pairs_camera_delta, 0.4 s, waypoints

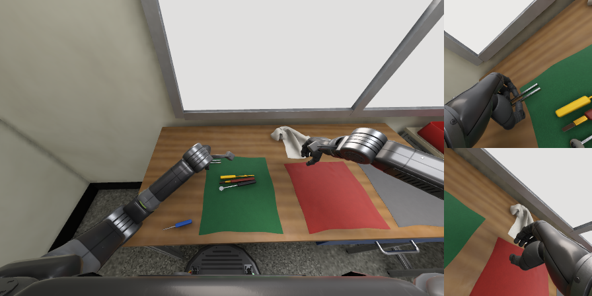R 337 42 587, 0 65 76, 1 -76 65, 26, tips 15 27 125, 21 67 125, 4 67 125, -13 67 122, -27 70 109. L -66 69 667, 0 62 78, 7 78 -62, 4, tips 18 -33 106, 18 -60 108, 6 -45 63, -10 -42 56, -22 -42 51. Base. Head 0 49. Camera 1444, 0 -66 -76

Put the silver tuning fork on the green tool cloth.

R: position x=+0 y=+0 z=+0 thumb thumb_x=+0 thumb_y=+0 thumb_z=+0 index index_x=+0 index_y=+0 index_z=+0 middle middle_x=+0 middle_y=+0 middle_z=+0 ring ring_x=+0 ring_y=+0 ring_z=+0 little little_x=+0 little_y=+0 little_z=+0 | L: position x=+101 y=+28 z=-23 rotation rx=-0.1 ry=-0.6 rz=-0.6 grip=-4 thumb thumb_x=+0 thumb_y=-3 thumb_z=-2 index index_x=+1 index_y=+5 index_z=-2 middle middle_x=+0 middle_y=+0 middle_z=+0 ring ring_x=+0 ring_y=+0 ring_z=+0 little little_x=+1 little_y=+1 little_z=+1 | base forward=+0 left=+0 turn_left=+0.0
